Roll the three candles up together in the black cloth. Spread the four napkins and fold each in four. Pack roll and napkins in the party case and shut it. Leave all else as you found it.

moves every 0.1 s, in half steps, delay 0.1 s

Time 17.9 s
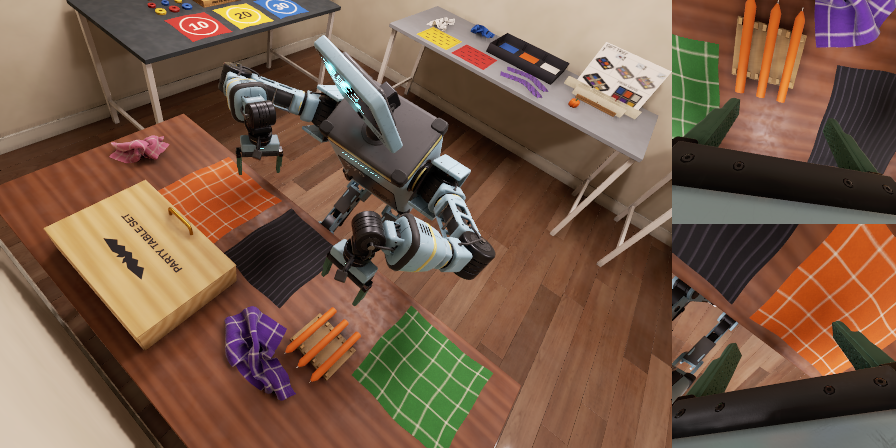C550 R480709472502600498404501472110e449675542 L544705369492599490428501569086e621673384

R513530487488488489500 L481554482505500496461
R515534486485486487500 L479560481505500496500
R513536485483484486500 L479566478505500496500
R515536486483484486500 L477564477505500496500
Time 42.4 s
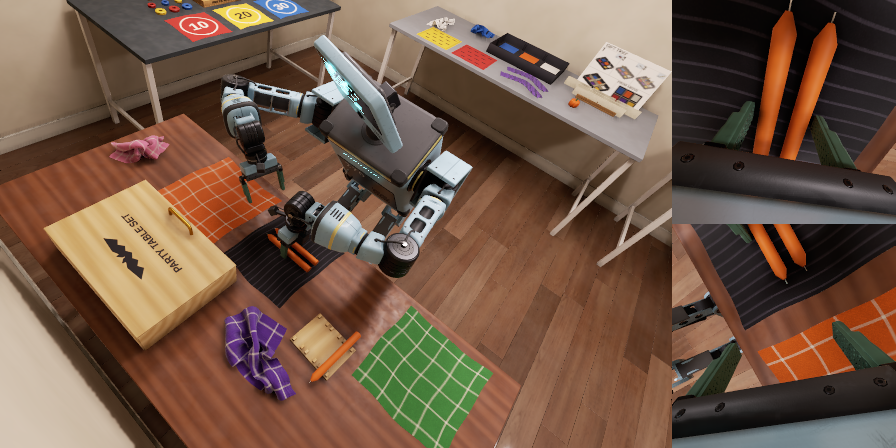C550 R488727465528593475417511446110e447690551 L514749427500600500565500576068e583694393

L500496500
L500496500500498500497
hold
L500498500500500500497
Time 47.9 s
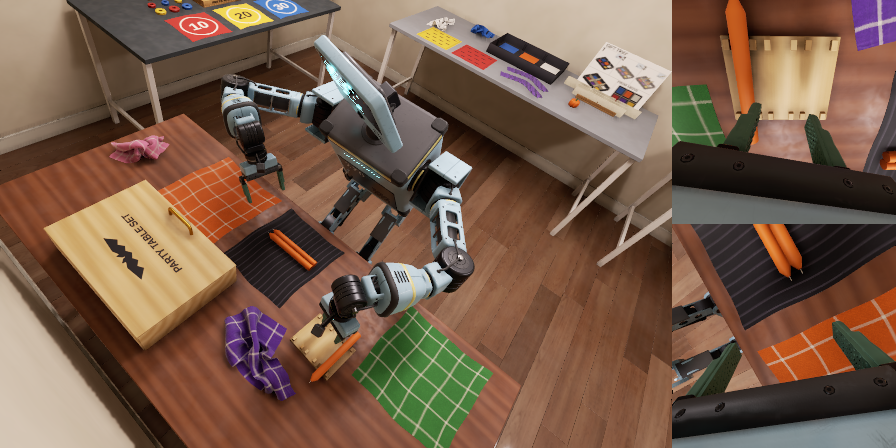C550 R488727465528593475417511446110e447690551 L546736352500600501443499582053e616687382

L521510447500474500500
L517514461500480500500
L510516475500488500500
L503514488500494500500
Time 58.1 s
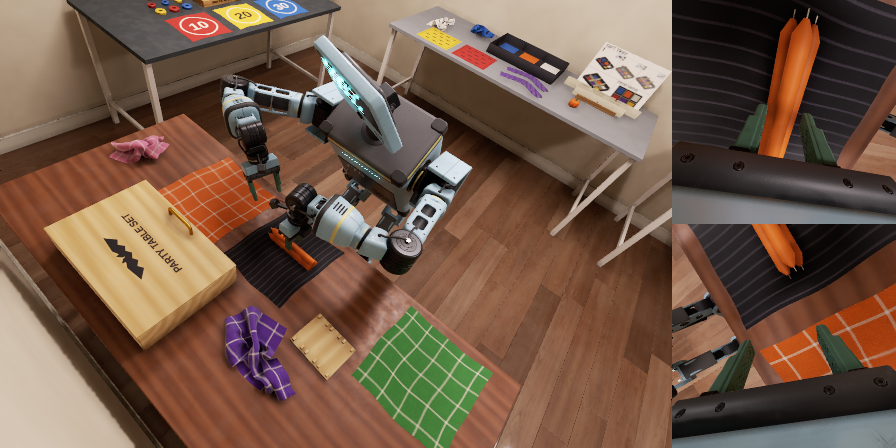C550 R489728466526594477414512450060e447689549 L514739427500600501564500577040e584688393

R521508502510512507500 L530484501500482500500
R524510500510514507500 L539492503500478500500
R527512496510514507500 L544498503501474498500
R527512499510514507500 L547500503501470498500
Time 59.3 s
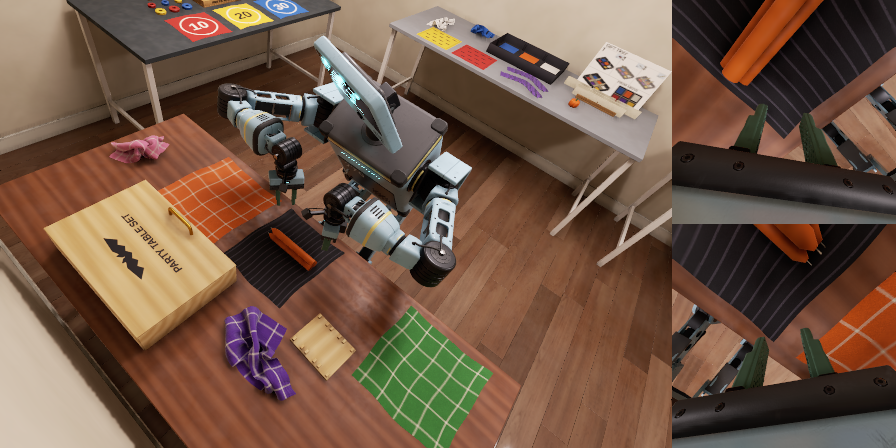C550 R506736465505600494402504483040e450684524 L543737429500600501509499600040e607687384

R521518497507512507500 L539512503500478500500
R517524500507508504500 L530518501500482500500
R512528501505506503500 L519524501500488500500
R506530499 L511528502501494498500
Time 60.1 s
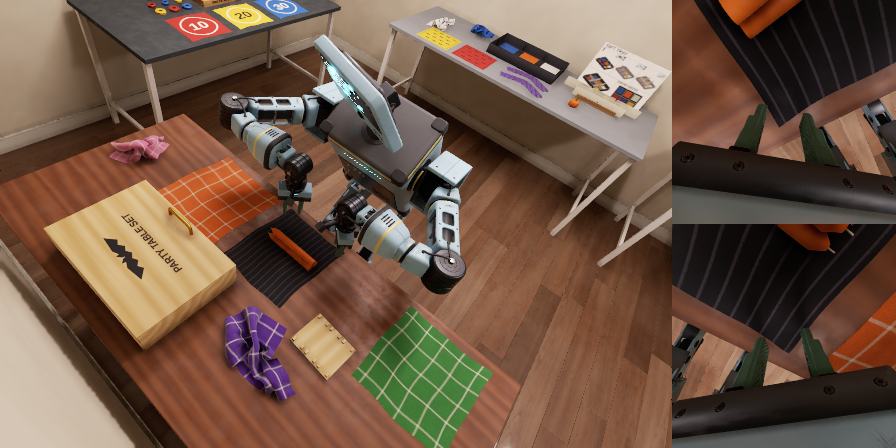C550 R511746465500600500400500492040e452688516 L551746429500600501492499600040e613692382

R500506500
hold
L500500500
hold
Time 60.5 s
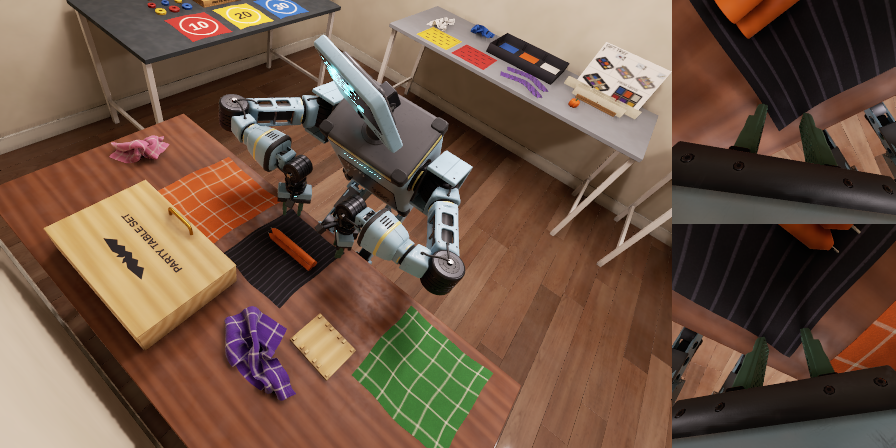C550 R511747465500600500400500492040e452688516 L551747430500600501492499600040e613692382

R500502500 L500502500
R499508497 L496508499497498501500
R501514496 L494514498
R501512496 L496512499
hold
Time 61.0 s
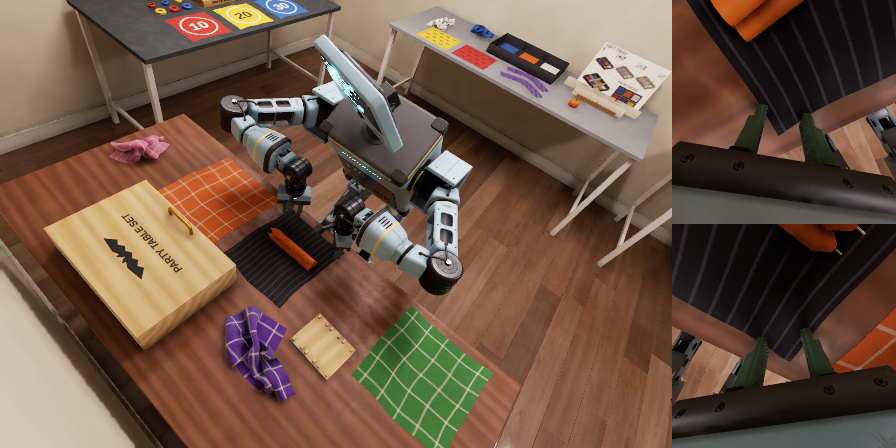C550 R511749464500600500400500492040e452689516 L550749429500600500491500600040e612693383

hold
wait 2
L500504500
L500506500
R500506500 L500506500
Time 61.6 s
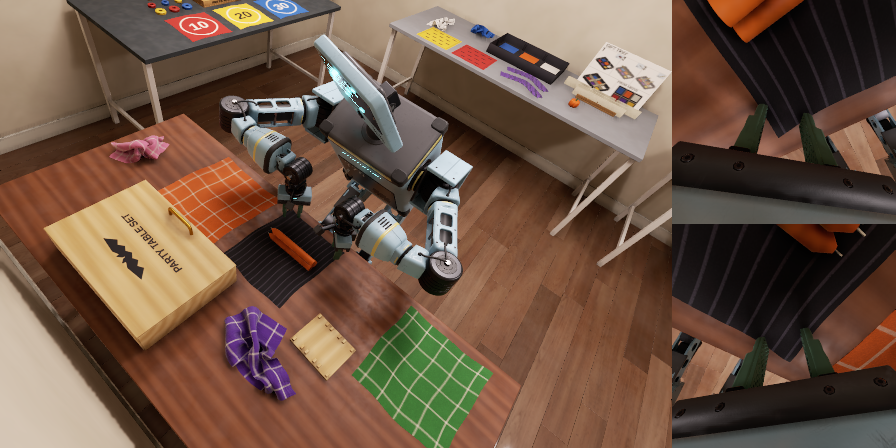C550 R511749464500600500400500492040e453689516 L550750429500600500491500600040e612694383

L500506500
L500506500
R500504500 L500508500
hold
L500506500
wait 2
R500506500503500499497 L500506500500500500497
hold
R500504500500500500500 L500506500500500500497
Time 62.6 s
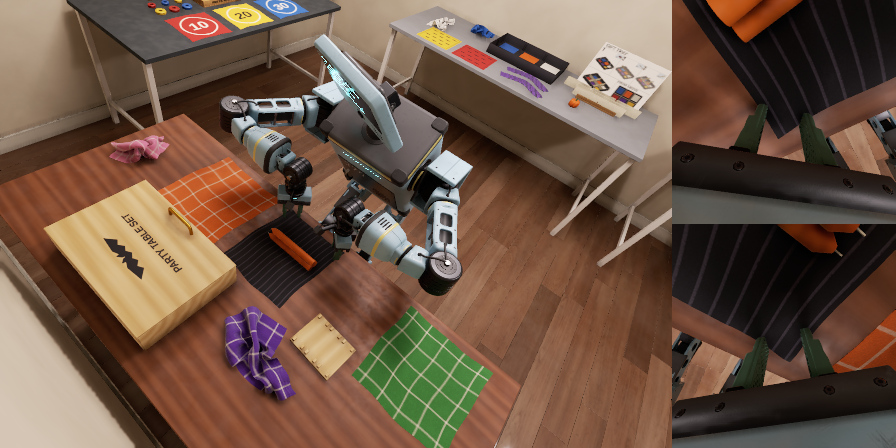C550 R511749464500600500400500492040e453690515 L550750429500600500491500600037e612694383

R500506500500500500497
L501506498500500500497
R499504502500500500497
L501506498499500497497
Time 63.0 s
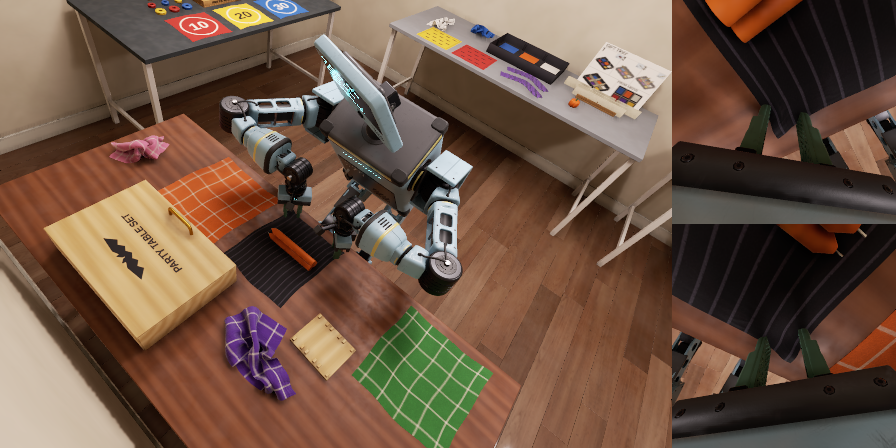C550 R511749464500600500400500492032e453690515 L550750430499600500491500600032e612694383

R499506502501500498497
L501506498500500500497
R499506502502500501497
L501506498500500500497
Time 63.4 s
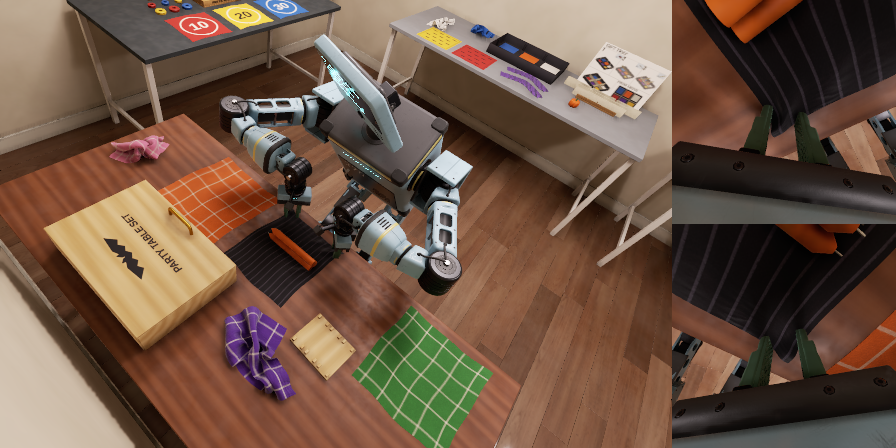C550 R511749464500600500400500492027e453690516 L550750430499600500491500600028e612694383

R502504501501500498497
R499506502501500498500 L500506500499500497497
R499506502502500501497
L501506498500500500497
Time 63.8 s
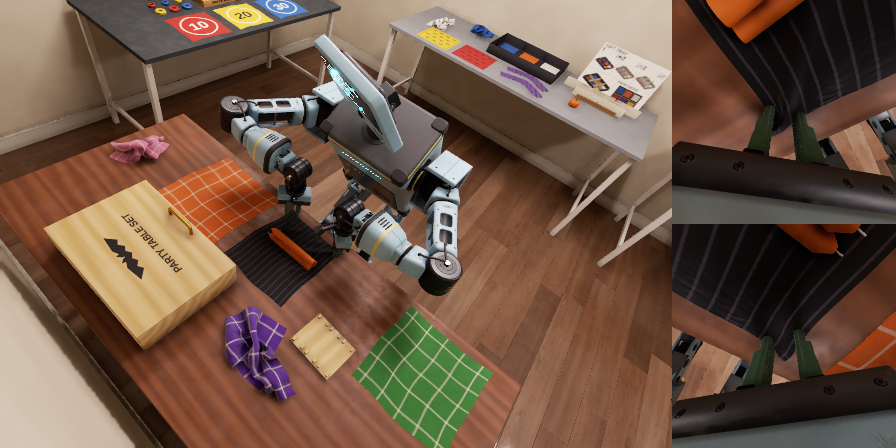C550 R511749464500600500400500492023e453690515 L550750430500600499491501600023e611694383

R499504502500500500497
R499506502 L501506498500500500497
R499506502503500499497
L501506498498500499497
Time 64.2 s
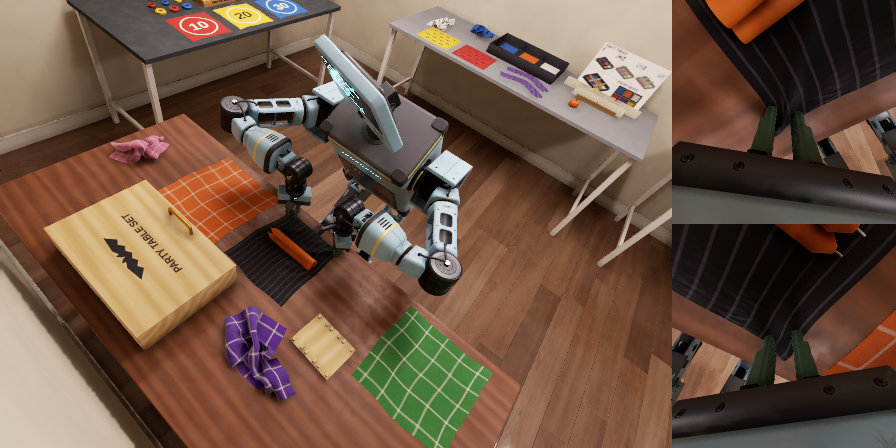C550 R511749464500600499400500492020e453690516 L550750430499600500491500600019e612694383

R499506502500500500497
R499506502500500500500 L501506498501500498497
R499506502502500501497
L501506498500500500497
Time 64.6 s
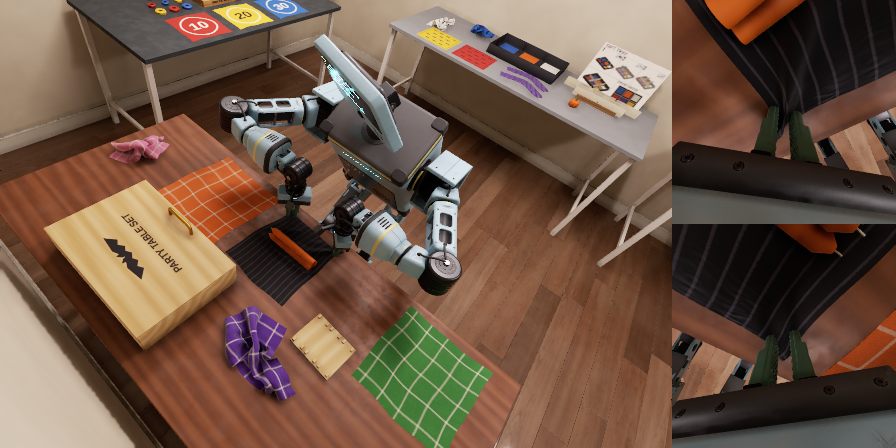C550 R511749464500600499400500492015e453690516 L550750430499600500491500600014e612694383

R499506502501500498497
L503506499498500499497
R499504502502500501497
L501506498501500498497
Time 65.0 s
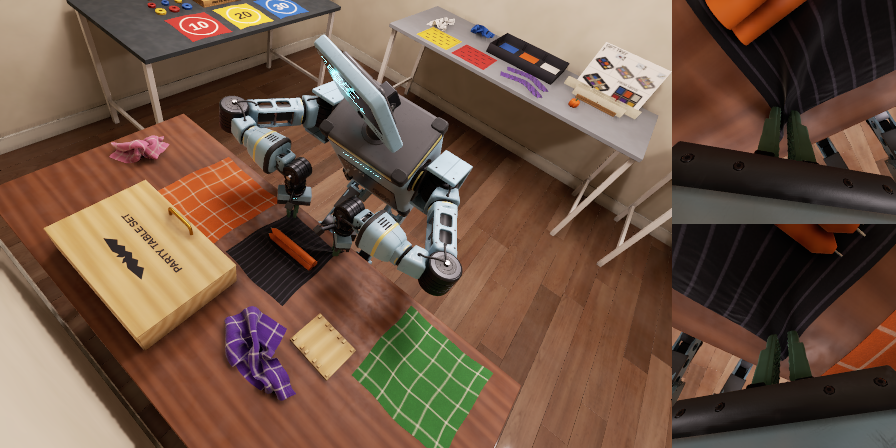C550 R511749464500600500400500492008e453690516 L550750430499600499491501600009e612694383

R502506501500500500497 L502506497501500498500
L502506497498500499497
R499506502 L501506498498500499500
hold
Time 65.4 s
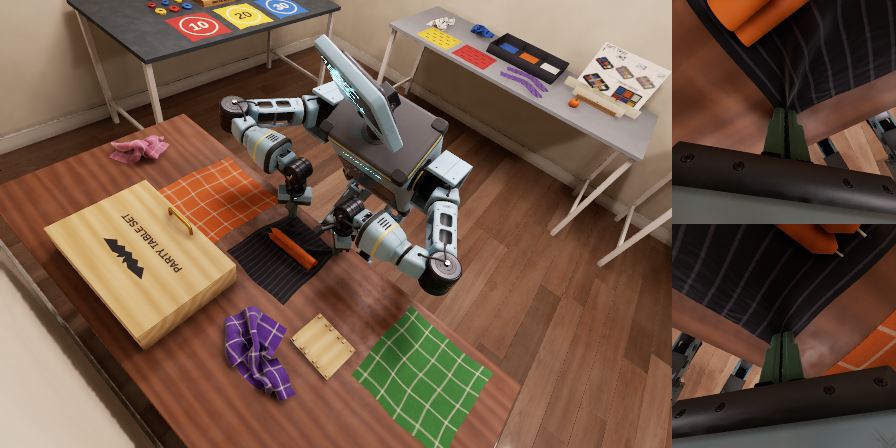C550 R511749464500600499400500492001e453690516 L550750430499600499492501600002e612694383

hold
hold
L503506499501500498506
hold
hold
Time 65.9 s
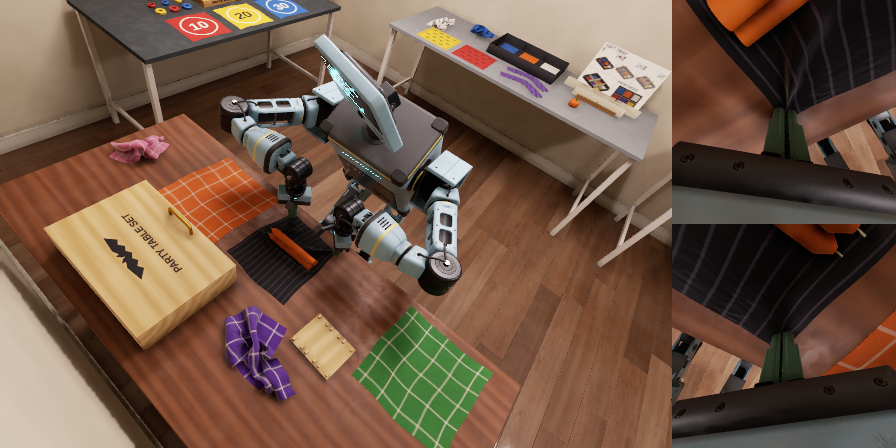C550 R511749464500600499400500492001e453690516 L550750430499600500492500600002e612694383

hold
hold
L501508498
R499504502
L501506498
R499506502
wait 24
R500496500
R499492502503500499500
hold
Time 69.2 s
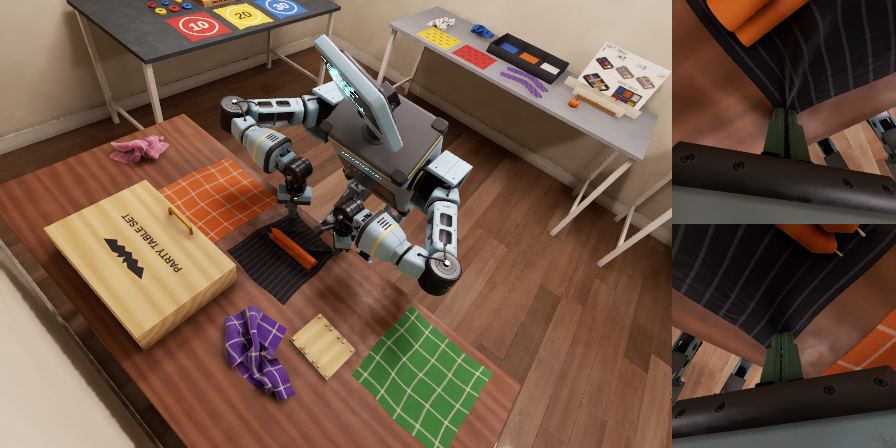C550 R511748464500600500400500492000e453690516 L550750430500600500492500600002e612694383

R498498499502498501500
hold
hold
R503498492500502500540
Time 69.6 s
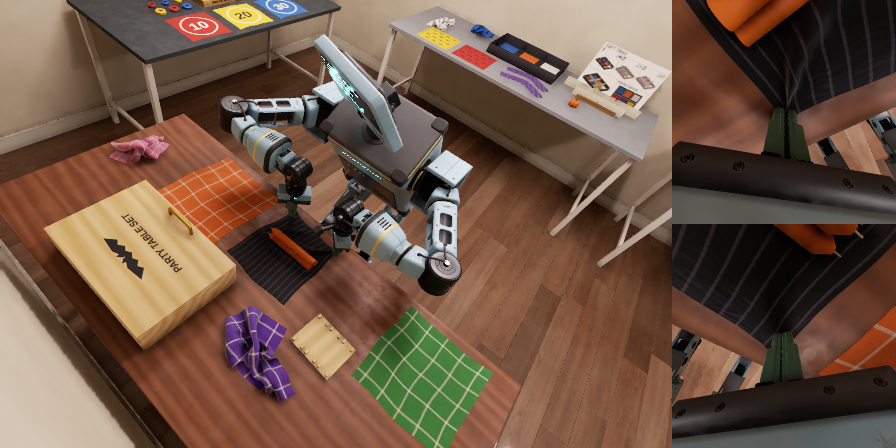C550 R511748464500600501400500491000e453689515 L550750430500600500492500600002e612694383

R505496486498502499540
R507496483498500499540
R506496485
R504498491
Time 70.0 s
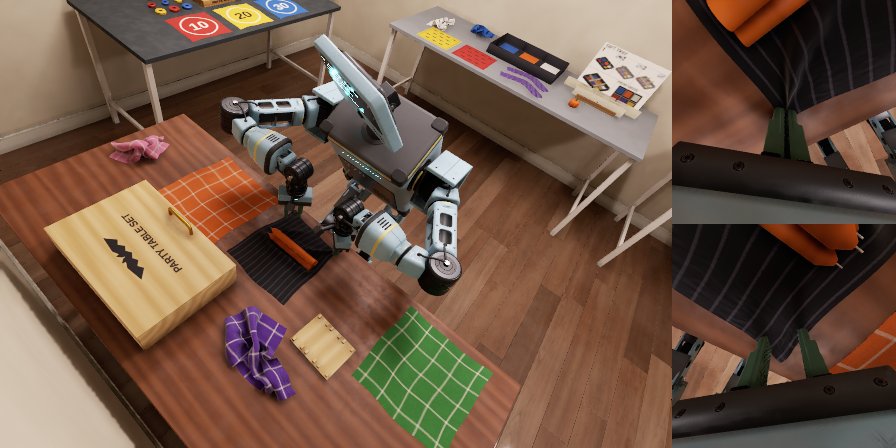C550 R512747461500600500400500492044e454689513 L550750430500600500492500600002e612694383

hold
hold
R500506500
R501512498
R501510498
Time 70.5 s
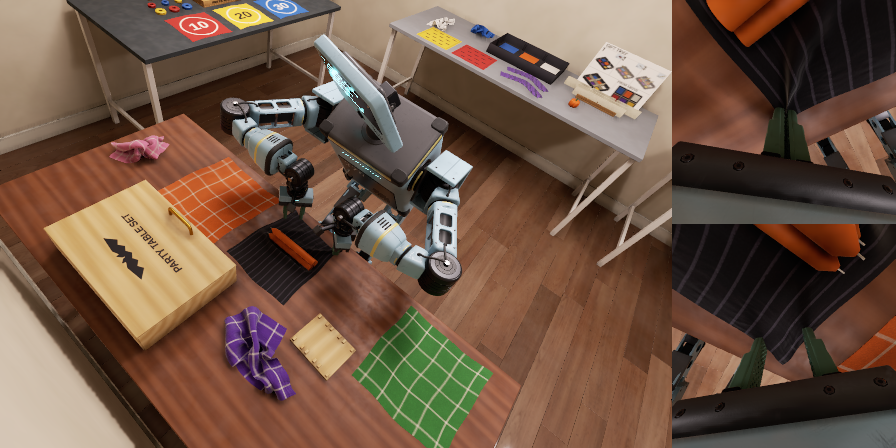C550 R512748461500600500400500492044e454690512 L550750430500600500492500600002e612694383

hold
hold
hold
R500504500
R500506500
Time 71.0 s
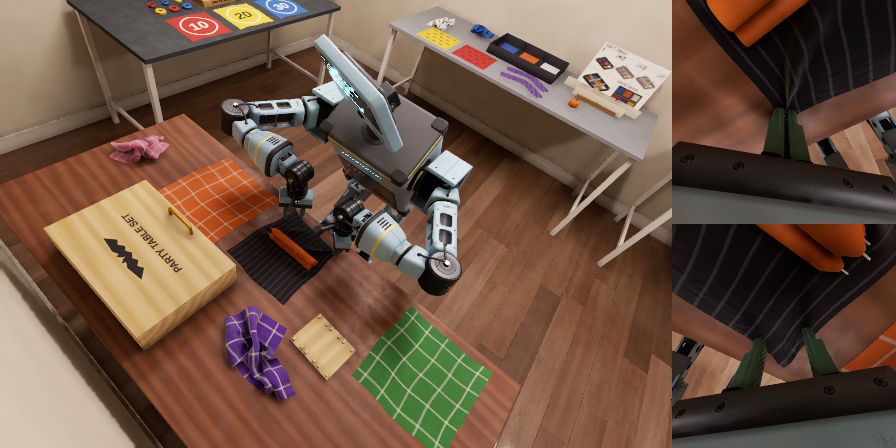C550 R512749461500600500400500492044e454690512 L550750430500600500492500600002e612694383

R500506500
R498508499
hold
R498506499500502500500
hold
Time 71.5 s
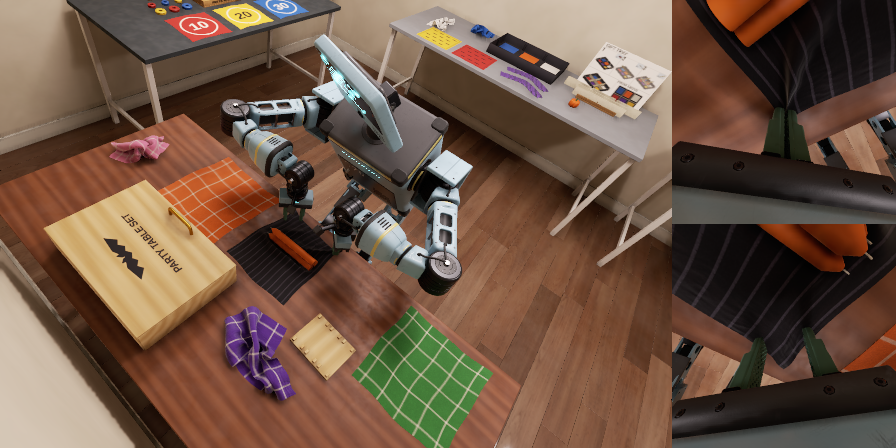C550 R512749461500600500400500492044e454690512 L550750430500600500491500600002e612694383

hold
R500506500500500500497
R499506497
R501508496502500501497
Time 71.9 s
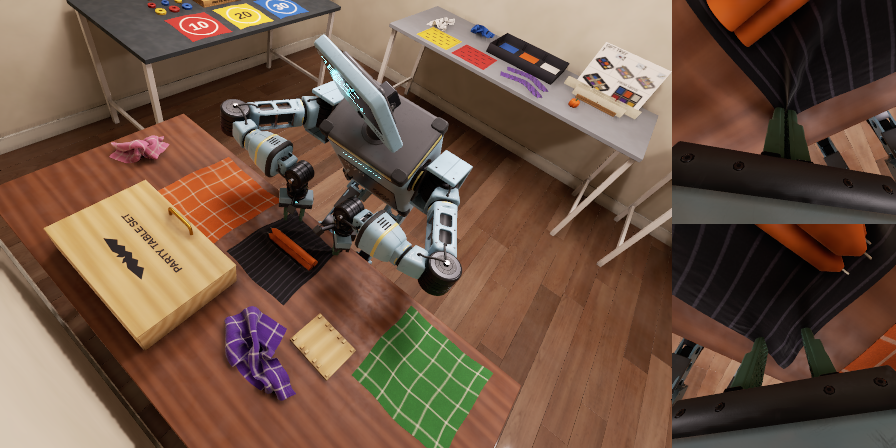C550 R512749461500600499400500492042e454690512 L550750430500600500491500600002e612694383

R500506493
R501506491500500500497
R501506491
R502508494500500500497
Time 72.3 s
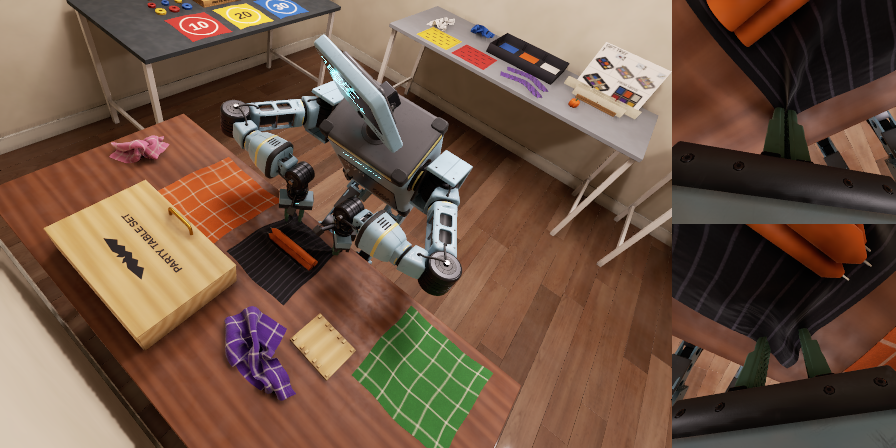C550 R512749459500600500400500492036e455690511 L550750430500600500491500600002e612694383

R503506492
R501506491500500500497
R501506491
R500506493500500500497
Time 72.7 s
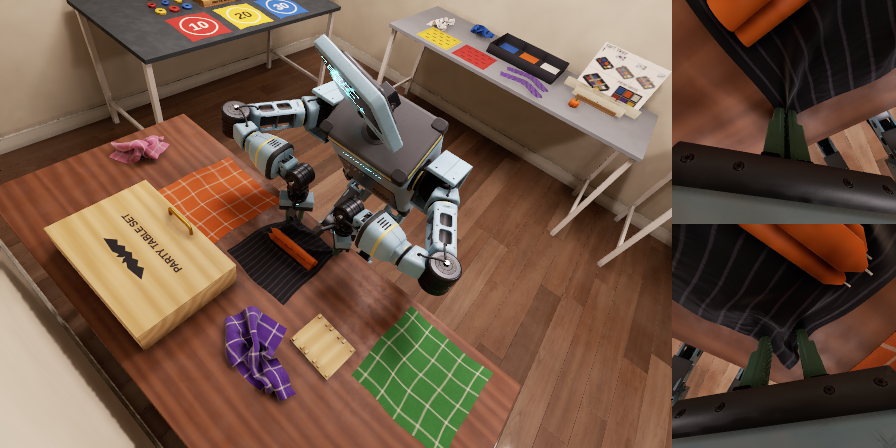C550 R513749458500600499400500492030e455690510 L550750430500600500491500600002e612694383

R500506493
R500508493502500501497
R502506494
R501506498500500500497
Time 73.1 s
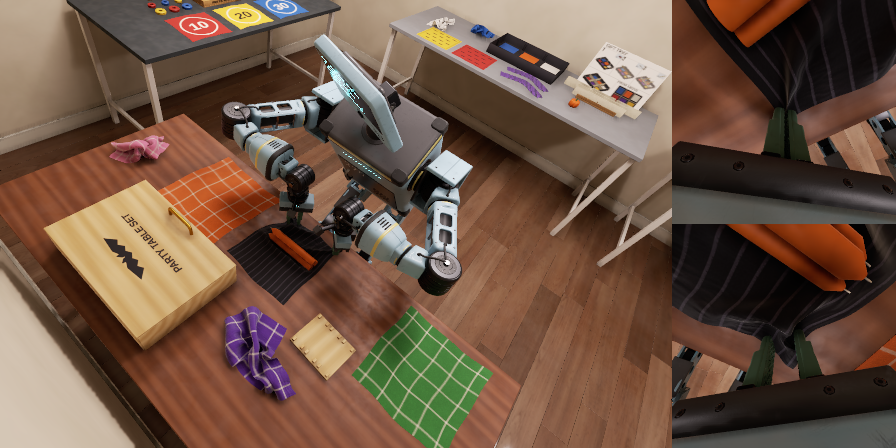C550 R513749456500600500400500492024e456690508 L550750430500600500491500600002e612694383

hold
R500508500500500500497
hold
R500508500502500501497
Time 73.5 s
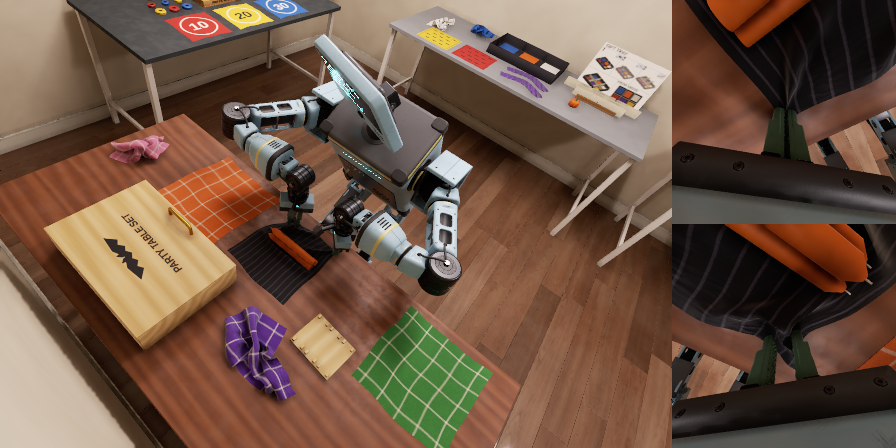C550 R513749456500600499400500492019e456691509 L550750430500600500491500600002e612694383

hold
R498508499500500500497
hold
R498508499500500500497
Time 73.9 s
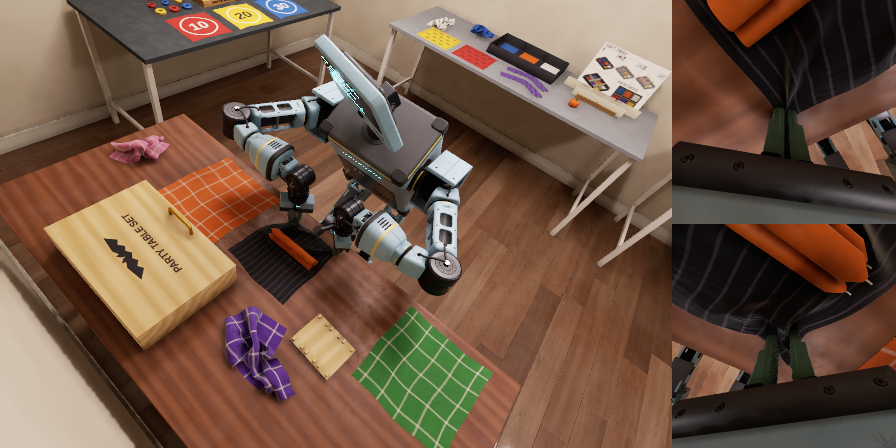C550 R513749456500600499400500492015e456691508 L550750430500600500491500600002e612694383

R500508500502500501493 L501506498500500500490
R499508502503500499494
hold
R499508502500500500500
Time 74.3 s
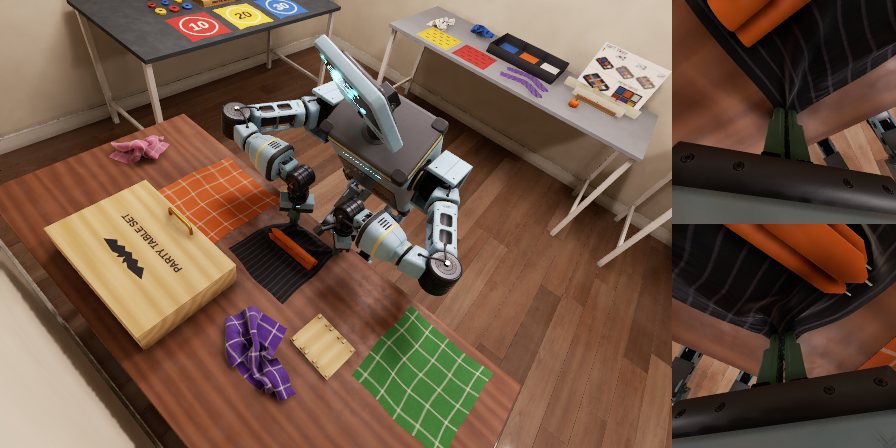C550 R513749456500600500400500492004e456691509 L550750430499600500492500600002e612694383

R499508502500500500495
hold
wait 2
R499502502 L499500497
R498494503 L496494495
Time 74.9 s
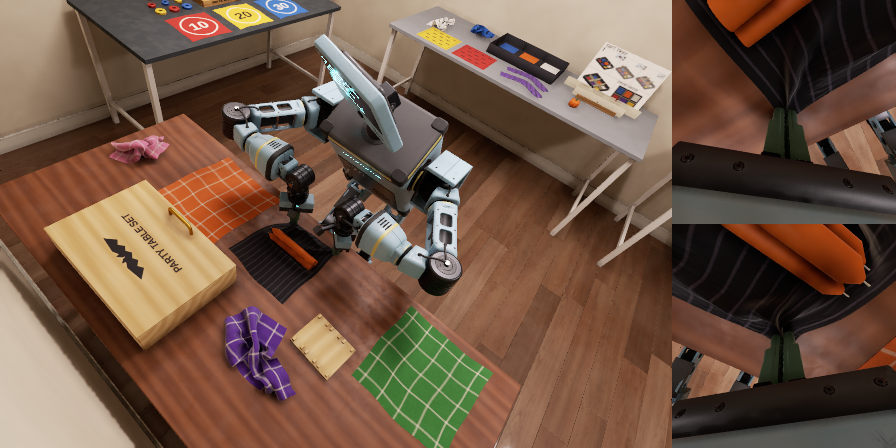C550 R513749456500600499400500492002e456691509 L550750429499600500491500600002e612694383

R495484504502500501500 L492484494
R494474505502498501500 L490474493499500497500
R492472504503498499500 L488472492
R491472503504500498500 L488472489502500497500
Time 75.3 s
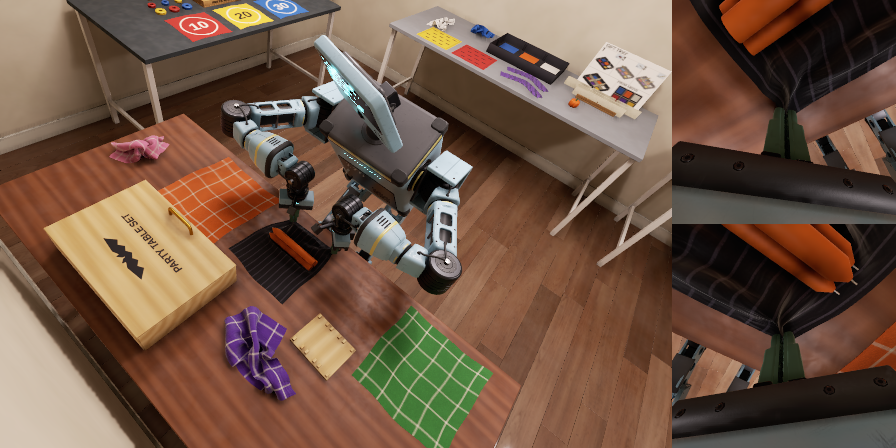C550 R512745457500600500400500491002e455689509 L548746428500600500492500600002e611693383

R487474498504502498500 L489474488502500497500
R485474494504500498500 L491474489505500496500
R486474493507500497500 L490474490505500496500
R486474493507500497500 L488474489503500495500
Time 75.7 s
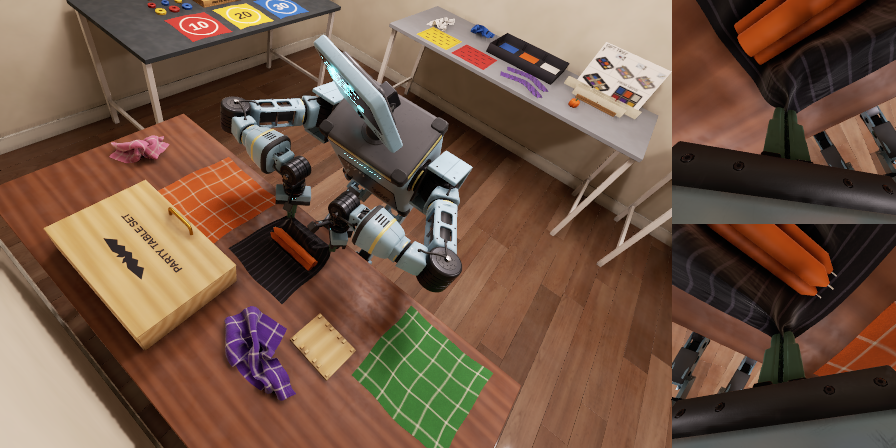C550 R509739456503600504400503492002e455686511 L545740426503600504492497600002e609690383

R484476492505500496500 L489476488503500495500
R482478488506500495500 L488478485506500495500
R481482485508500496500 L486482481506500495500
R480486484508500496500 L486484478506500492500
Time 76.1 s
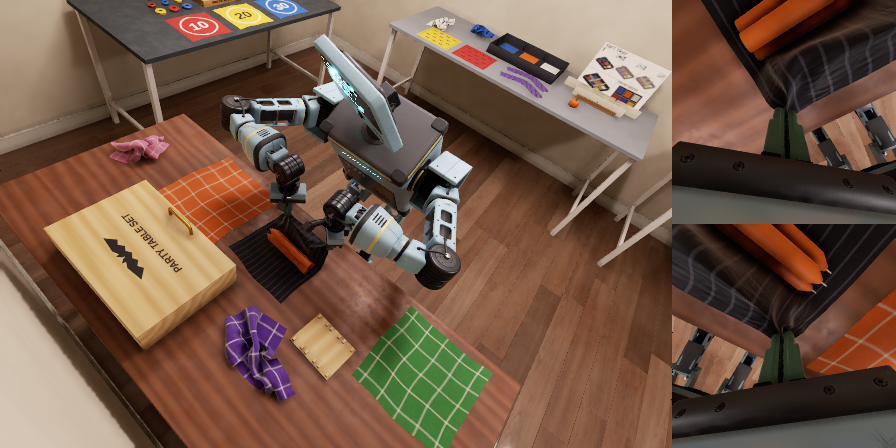C550 R506734454507599508401508492002e455685510 L542735423506600508492493599002e607688384

R481486482508500496500 L486486478506500492500
R480486484508500496500e506488492 L485486480506500495500
R483488486507500497500e503490495 L488488482505500496500
R488492489504500498500 L493492486502500497500
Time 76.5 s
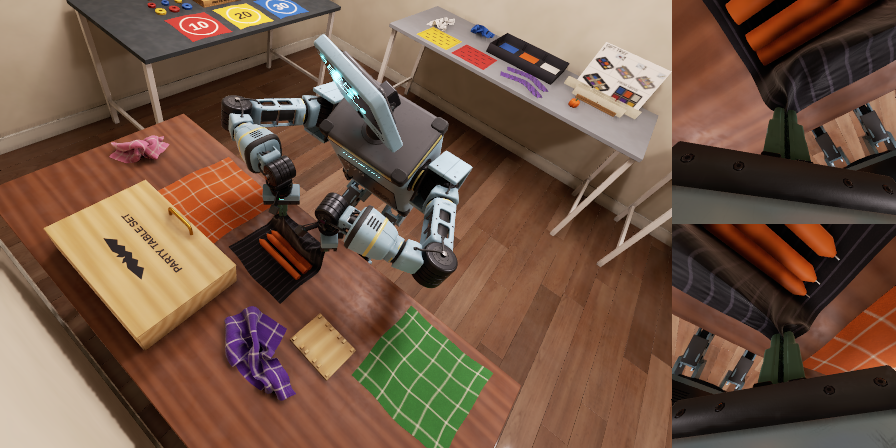C550 R503731450511599512401512492002e456684509 L539732420510599512491488599002e605687384

L498496492501500496500
L501498496
hold
hold
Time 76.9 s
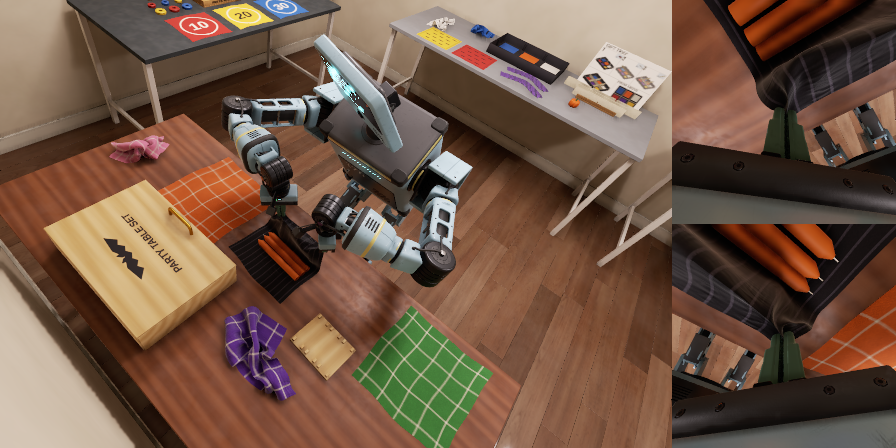C550 R502730449512598513401513492002e456684508 L538732418512598514491487599002e604687385

hold
R492502497502502501500 L497502493
R487502491 L493502486
R484502484504502501500 L486502478501502498500
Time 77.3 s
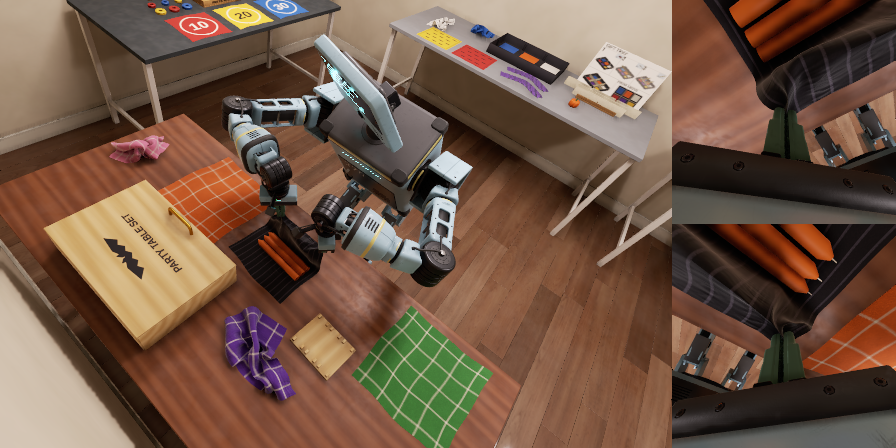C550 R501730448512598513401513493002e456684508 L537732418512598514491487599002e604687385

R480504479504502501500 L482502473502502497500e491496503
R480504477504504501500 L480504469502502497500e484492506
R480504477504504501500 L479502471502502497500e484496506
R479504478504502501500 L479504471501502498500e482506505
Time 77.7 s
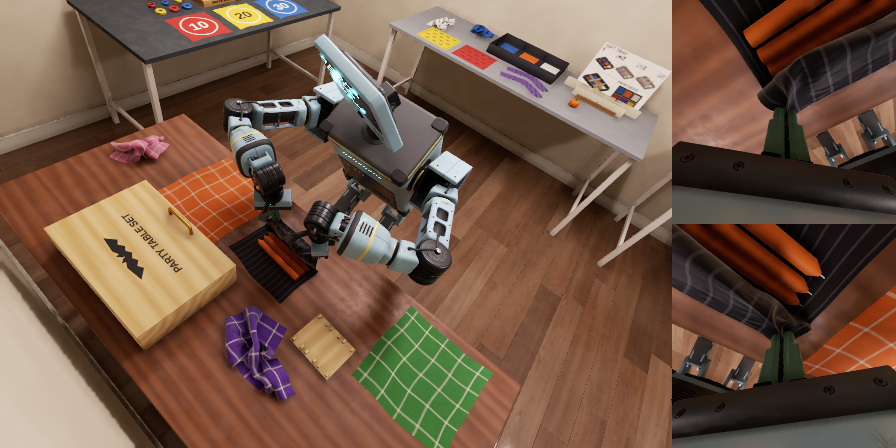C550 R498730444513598516401514495002e458684506 L533732413513598516493485599002e601687386

R479506478504502501500 L479506471501502498500e481504507
R478506475503502499500 L479506471501502498500
R477508477503502499500 L479506471501502498500
R479514478503502499500 L480512472502502497500
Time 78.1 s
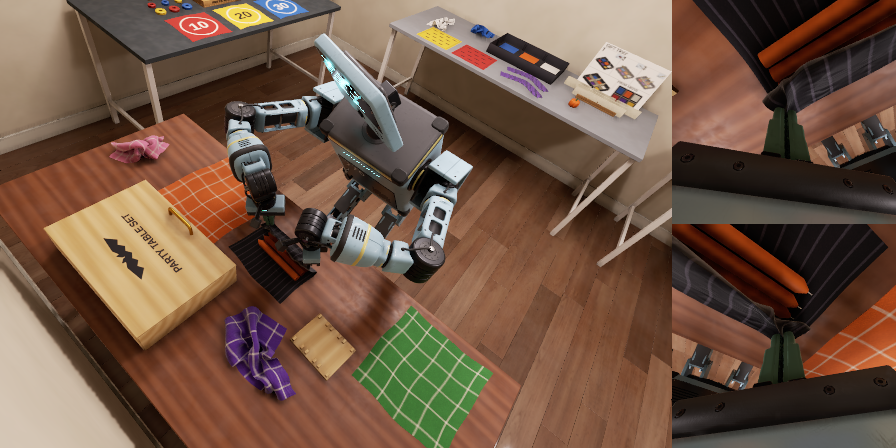C550 R493732438515597518401516497002e460685501 L528733406515597518494483598002e596688387

R477512477503502499500 L480512472
R477512477 L481512470
R479514478502502501500 L479512471501502498500
R479516478502502501500 L479514471
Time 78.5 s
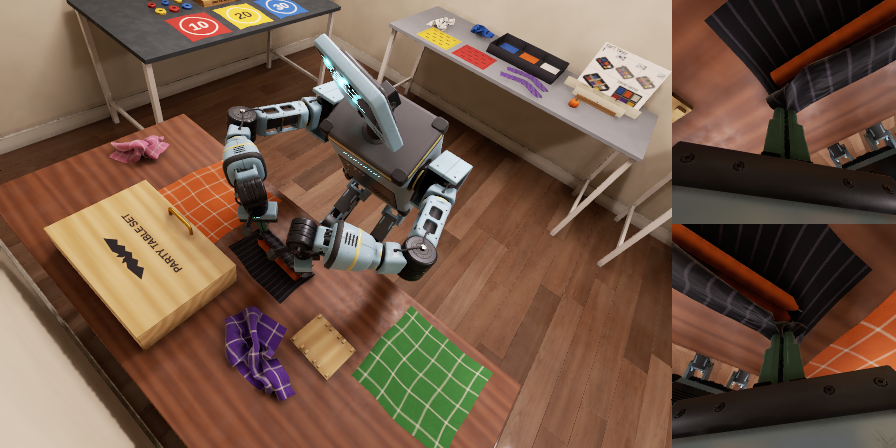C550 R489734433516597519401517498002e462686499 L524735401516597519495482598002e593689389

R477516477 L480518472
R479518478502500501500 L482520473
R480520479 L482520476
R482518483 L487518479
